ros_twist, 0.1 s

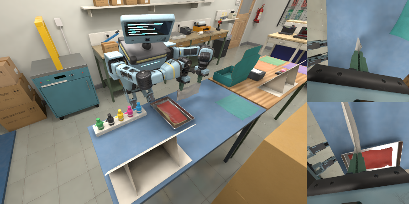R 409 122 154, -1 -1 -100, 100 -1 -1, 2. L 410 320 155, 0 0 -100, 100 1 0, 2. Base. Camera 1049 -529 740, -66 41 -63, 53 85 -1

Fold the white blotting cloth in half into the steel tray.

right_twist: {linear: {x: 0.016, y: 0.003, z: 0.000}, angular: {x: 0.01, y: 0.00, z: 0.13}}
right_gripper: {position: 0.003}
left_twist: {linear: {x: -0.011, y: -0.002, z: 0.000}, angular: {x: 0.00, y: 0.00, z: 0.13}}
left_gripper: {position: 0.003}
cmd_vel: {linear: {x: 0.000, y: 0.000}, angular: {z: 0.00}}
